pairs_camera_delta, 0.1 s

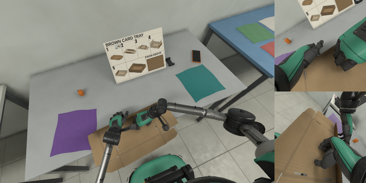R 35 213 785, 4 51 86, -95 27 -12, 43, tips 15 18 124, 21 76 125, 4 75 125, -12 75 122, -28 78 109. L -80 200 782, 27 43 86, 32 81 -50, 0, tips 64 -96 80, 23 -81 105, 5 -84 111, -13 -79 106, -32 -70 91. Base. Camera 1601, -4 -51 -86

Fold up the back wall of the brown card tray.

R: position x=+2 y=+7 z=+10 rotation rx=+0.0 ry=+0.5 rz=-0.1 grip=-18 thumb thumb_x=+0 thumb_y=+8 thumb_z=-1 index index_x=-1 index_y=+2 index_z=+0 middle middle_x=+0 middle_y=-1 middle_z=+1 little little_x=+0 little_y=+0 little_z=+0 | L: position x=+3 y=+9 z=+2 rotation rx=-0.2 ry=+0.0 rz=-0.4 thumb thumb_x=+0 thumb_y=+0 thumb_z=-1 index index_x=+0 index_y=+0 index_z=+0 middle middle_x=+0 middle_y=+0 middle_z=+0 ring ring_x=+0 ring_y=+1 ring_z=+0 little little_x=-1 little_y=+4 little_z=-1 | base forward=+0 left=+0 turn_left=+0.0
